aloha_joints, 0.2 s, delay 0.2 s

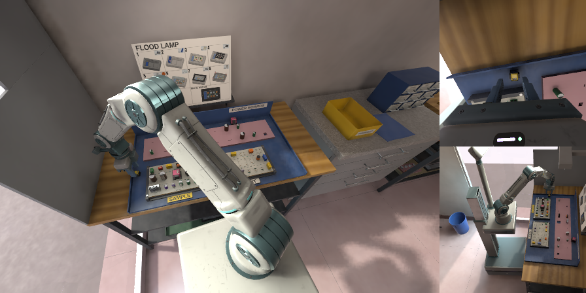R joints -31 47 13 89 -13 46 -30, 501 363 863, -1 -1 -100, 98 -19 -1, 40. Torso joints 525. Base. Head -18 51. Camera -3 127 1531, 60 -19 -78, -31 -95 0
[-0.536, 0.824, 0.228, 1.554, -0.231, 0.803, -0.529, 0.37, 0.525, 0.000, 0.000, 0.000, -0.312, 0.890]

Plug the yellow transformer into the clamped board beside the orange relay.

[-0.535, 0.838, 0.226, 1.538, -0.234, 0.801, -0.533, 0.37, 0.525, 0.000, 0.000, 0.000, -0.310, 0.890]
